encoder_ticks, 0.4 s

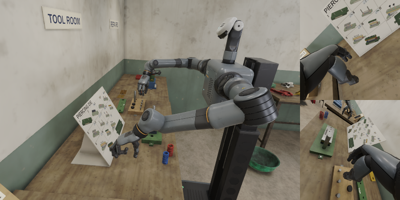R joints 29 83 -29 111 110 -60 -43, 525 -281 170, 1 2 -100, 36 93 2, 39, tips 17 19 124, 26 74 125, 6 75 125, -13 41 67. L joints 32 100 -61 125 40 -37 70, 519 360 110, 0 1 -100, -100 -4 0, 65, tips 17 -6 123, 27 -87 125, 6 -87 125, -13 -40 66. Torso joints 685. Base. Camera 385 976 633, 7 -92 -38, -99 -10 6
2374,2991,1722,3311,3302,1364,1558,39,17,19,124,26,74,125,6,75,125,-13,41,67,2408,3185,1350,3475,2497,1626,2841,65,17,-6,123,27,-87,125,6,-87,125,-13,-40,66,685,0,0,2048

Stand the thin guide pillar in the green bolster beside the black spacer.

2413,2950,1714,3128,3272,1346,1576,39,17,19,124,26,74,125,6,75,125,-13,41,66,2408,3185,1350,3475,2499,1625,2840,65,17,-6,123,27,-87,125,6,-88,124,-13,-40,66,684,0,0,2048
